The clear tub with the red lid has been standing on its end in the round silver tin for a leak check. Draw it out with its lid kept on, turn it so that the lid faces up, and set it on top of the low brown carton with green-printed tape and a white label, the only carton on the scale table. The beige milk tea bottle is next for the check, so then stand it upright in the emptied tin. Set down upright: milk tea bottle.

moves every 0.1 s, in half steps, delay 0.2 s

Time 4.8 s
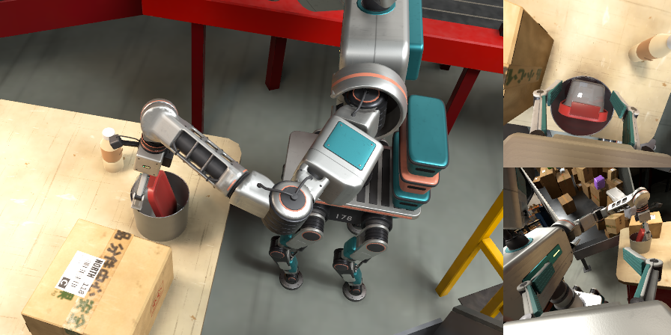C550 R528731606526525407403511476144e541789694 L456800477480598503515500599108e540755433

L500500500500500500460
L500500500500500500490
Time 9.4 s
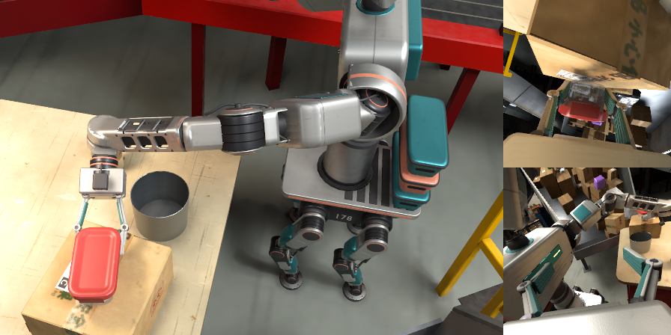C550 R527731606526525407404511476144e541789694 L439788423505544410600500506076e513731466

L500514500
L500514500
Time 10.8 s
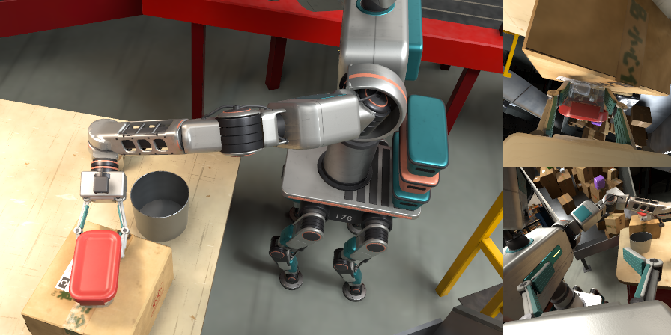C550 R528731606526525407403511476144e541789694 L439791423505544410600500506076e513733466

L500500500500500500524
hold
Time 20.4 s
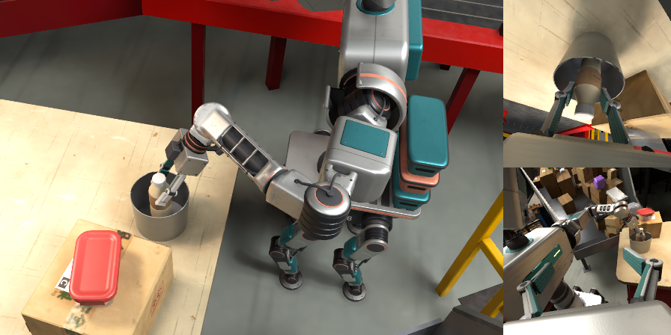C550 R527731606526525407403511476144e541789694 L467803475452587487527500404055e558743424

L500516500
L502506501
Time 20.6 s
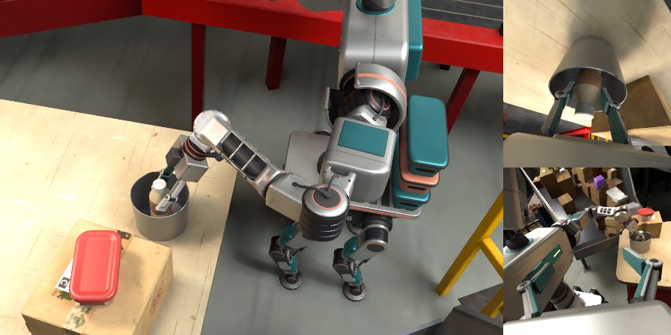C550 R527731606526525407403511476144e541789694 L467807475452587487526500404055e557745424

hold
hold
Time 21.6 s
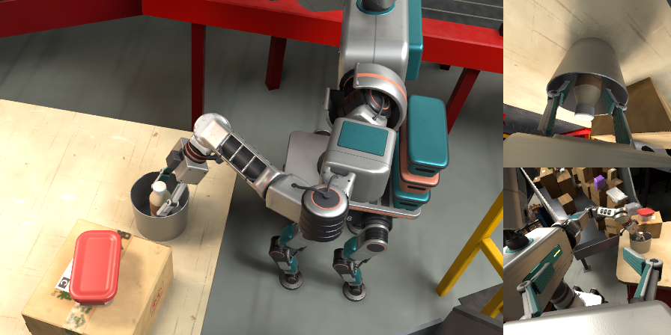C550 R527731606526525407404511476144e541789694 L467809475452587487526500404074e557745424

L526440507
L534420509500500500505
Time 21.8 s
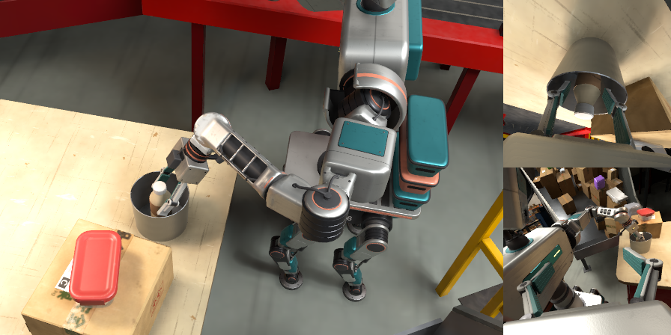C550 R527731606526525407404511476144e541789694 L467808475452587487526500404074e558745424

L539400510
L538392512499500497535
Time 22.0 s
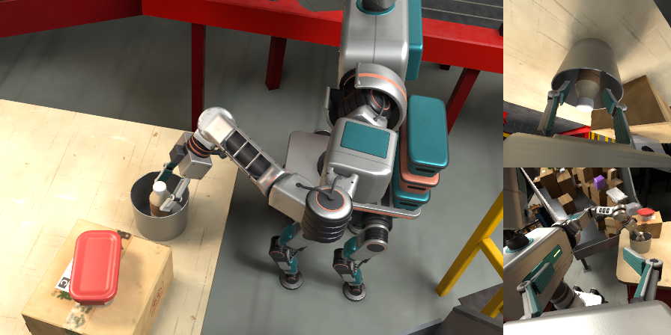C550 R527731606526525407404511476144e541789694 L469804476452587487526500403074e559745423

L528382508
L516378505499500497528
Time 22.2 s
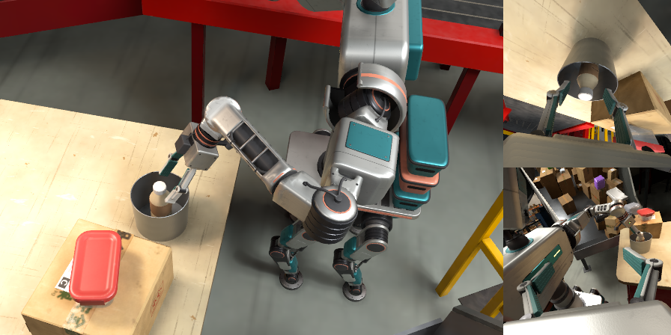C550 R528731606526525407404511476144e541789694 L473793477452587487526501404085e561745423

L508394503
L502420501
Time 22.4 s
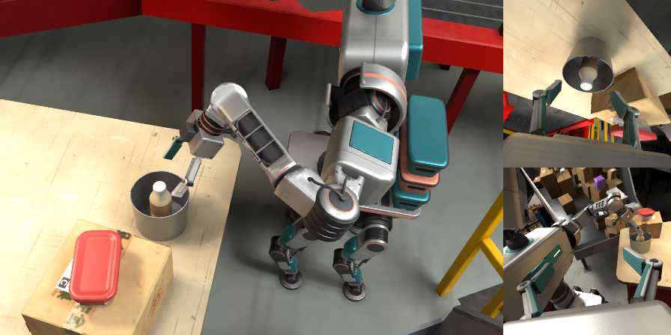C550 R528731606526525407404511476144e541789694 L475786477452587487526500403109e561743423

L502456501
hold
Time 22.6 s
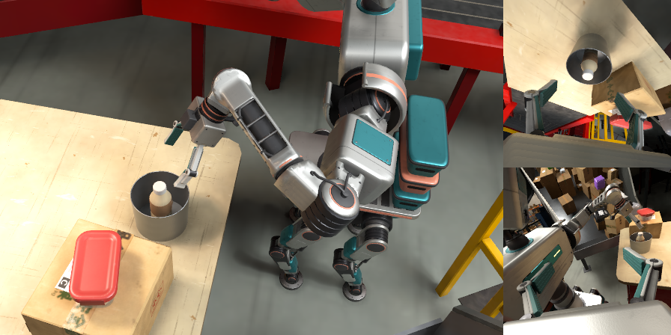C550 R528731606526525407404511476144e541789694 L476774477452587487526500403125e560740424

L500494500
hold
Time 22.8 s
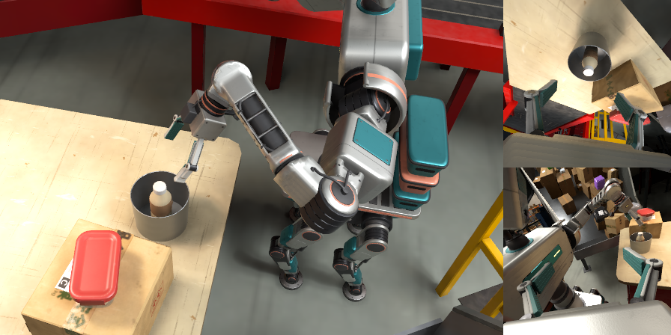C550 R528731606526525407404511476144e541789694 L476770478453587487526500403125e559738424

hold
hold
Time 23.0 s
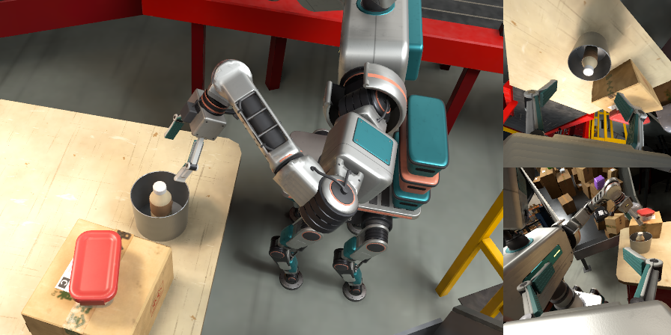C550 R528731606526525407404511476144e541789694 L476770478453587487526500403125e559738424

hold
hold
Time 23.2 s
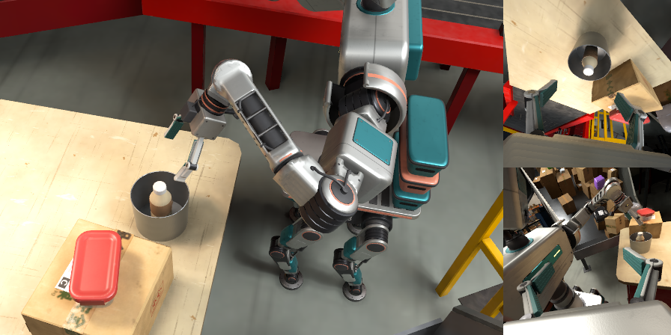C550 R528731606526525407404511476144e541789694 L476770478453587487526500403125e559738424

hold
hold
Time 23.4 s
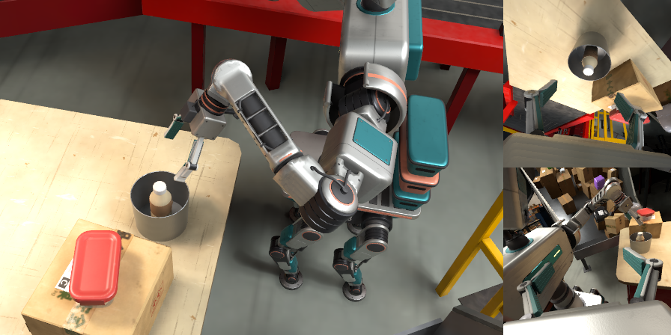C550 R528731606526525407404511476144e541789694 L476770478453587487526500403125e559738424

hold
hold
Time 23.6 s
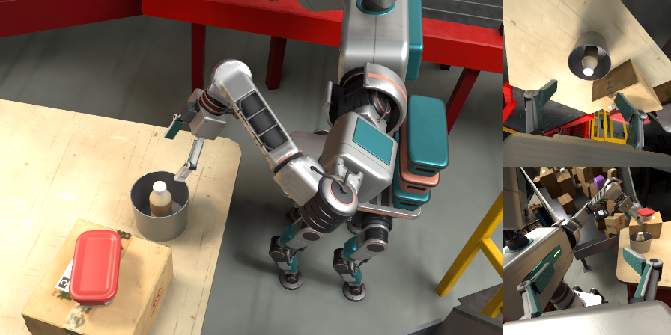C550 R528731606526525407403511476144e541789694 L476770478453587487526500403125e559738424

hold
hold
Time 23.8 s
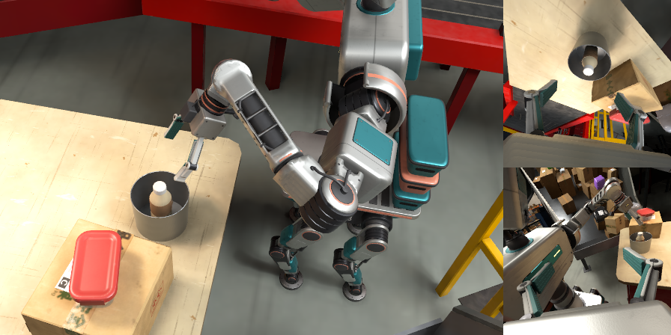C550 R528731606526525407403511476144e541789694 L476770478453587487526500403125e559738424

hold
hold
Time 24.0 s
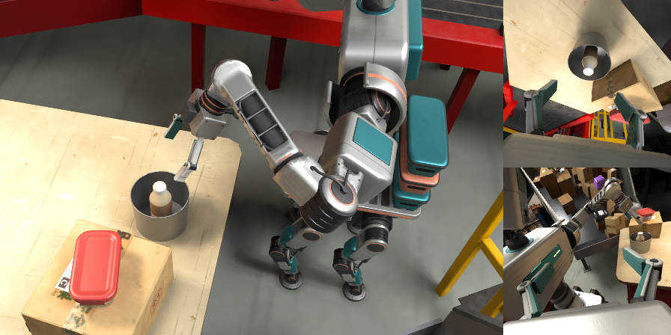C550 R528731606526525407403511476144e541789694 L476770478453587487526500403125e559738424

hold
hold
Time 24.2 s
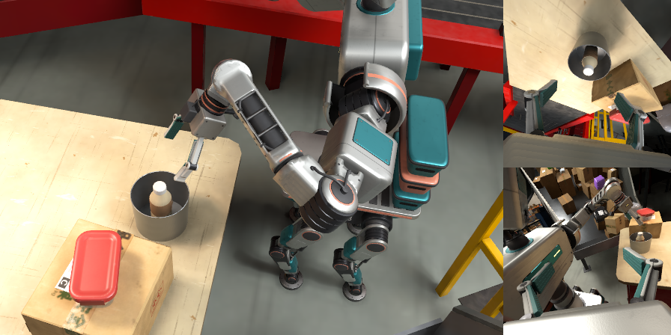C550 R528731606526525407403511476144e541789694 L476770478453587487526500403125e559738424

done
